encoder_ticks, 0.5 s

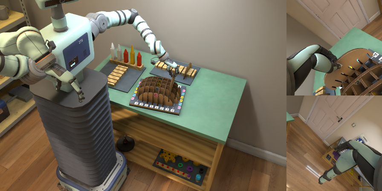R joints 40 135 -11 118 145 -75 47, 335 -353 601, 0 0 -100, 100 0 0, 81, tips 13 -10 103, 18 89 104, 3 90 105. L joints 13 78 -34 115 45 -57 79, 434 390 197, 10 1 -99, -98 -14 -10, 0, tips 13 -35 104, 18 -48 104, 4 -48 105. Torso joints 357. Base. Camera 858 -839 1190, -34 66 -67, 89 45 0
2500,3582,1918,3390,3703,1191,2588,81,13,-10,103,18,89,104,3,90,105,2198,2932,1665,3359,2564,1395,2952,0,13,-35,104,18,-48,104,4,-48,105,357,0,0,2048

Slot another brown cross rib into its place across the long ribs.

2499,3581,1919,3389,3703,1191,2588,81,13,-10,103,18,89,104,3,90,105,2180,2875,1648,3311,2497,1425,2940,0,14,-47,98,17,-39,101,2,-44,104,357,0,0,2048
